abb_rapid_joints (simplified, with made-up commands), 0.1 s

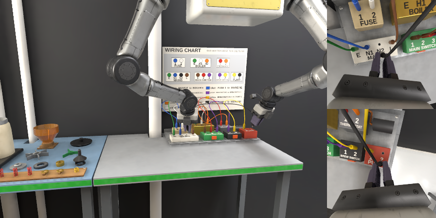R joints -39 16 -4 108 18 -40 -15, 200 -271 100, 44 15 -88, 34 -94 1, 11. L joints -7 31 -66 103 -19 -55 58, 204 96 84, 44 -16 -88, -35 -94 0, 11. Torso joints 665. Base. Camera -770 379 368, 97 -16 -19, -16 -99 0
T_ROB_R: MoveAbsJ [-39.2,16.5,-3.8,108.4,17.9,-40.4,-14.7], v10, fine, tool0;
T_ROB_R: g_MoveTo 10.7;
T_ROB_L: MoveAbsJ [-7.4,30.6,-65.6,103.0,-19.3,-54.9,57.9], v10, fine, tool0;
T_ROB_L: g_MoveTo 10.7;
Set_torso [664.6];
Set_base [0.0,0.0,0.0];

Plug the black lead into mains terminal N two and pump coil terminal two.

T_ROB_R: MoveAbsJ [-35.3,16.7,-4.8,105.0,19.1,-40.6,-14.8], v200, fine, tool0;
T_ROB_R: g_MoveTo 0.0;
T_ROB_L: MoveAbsJ [-5.2,29.4,-65.0,99.6,-17.3,-52.9,57.0], v200, fine, tool0;
T_ROB_L: g_MoveTo 0.0;
Set_base [-0.1,0.2,0.0];
